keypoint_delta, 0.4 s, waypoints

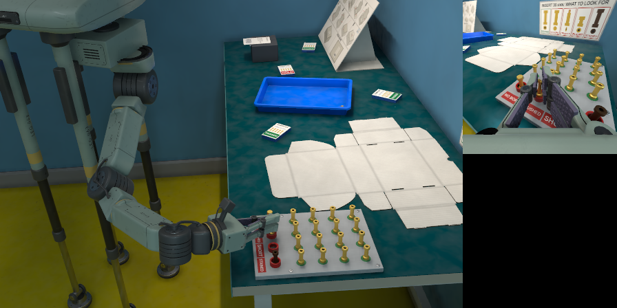R 39 780 946, 84 21 50, 52 -1 -86, 7. Base. Camera 839, -3 53 85, 100 7 0

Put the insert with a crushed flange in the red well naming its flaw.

R501506501504499493496499506 B500500500
